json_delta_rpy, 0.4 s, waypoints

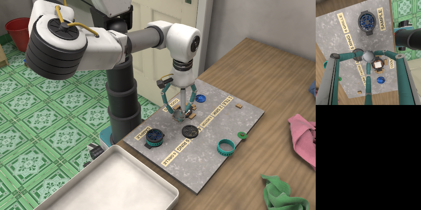R 382 -14 86, 0 0 -100, -80 60 0, 41, tips 0 -26 199, 24 14 199, -23 14 200. Base. Camera 853 -524 782, -55 48 -69, 66 75 -1

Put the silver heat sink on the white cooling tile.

{"arm": {"position": {"x": -37.0, "y": 68.6, "z": -24.6}, "rotation": {"roll": 0.2, "pitch": -0.1, "yaw": 0.0}, "grip": 0.15, "thumb": {"thumb_x": 0.0, "thumb_y": 8.4, "thumb_z": -2.1}, "index": {"index_x": -10.5, "index_y": -6.5, "index_z": -3.2}, "middle": {"middle_x": 10.8, "middle_y": -6.6, "middle_z": -3.3}}, "base": {"forward": 0.0, "left": -0.1, "turn_left": 0.0}}
